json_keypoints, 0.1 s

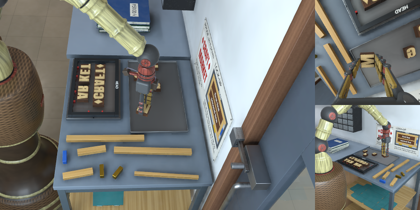R 661 -147 103, 1 0 -100, 35 94 0, 49. Base. Camera 573 -1047 1197, 10 63 -77, 99 -5 9
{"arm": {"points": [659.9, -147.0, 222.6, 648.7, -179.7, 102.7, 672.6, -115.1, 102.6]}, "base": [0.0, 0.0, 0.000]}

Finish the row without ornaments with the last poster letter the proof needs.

{"arm": {"points": [620.8, -139.0, 222.2, 620.1, -169.0, 102.2, 621.0, -108.9, 102.2]}, "base": [0.1, 0.0, 0.000]}
